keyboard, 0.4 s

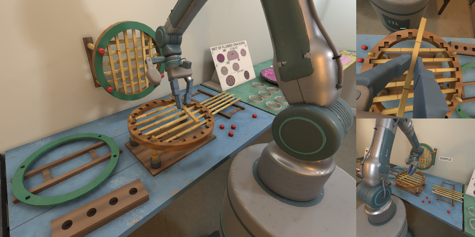R 13 323 592, 19 86 -47, -92 -1 -39, 11. Base. Camera 516, 0 54 84, 100 0 0

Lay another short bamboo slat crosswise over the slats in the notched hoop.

> a91 f15 s34 q13 x11
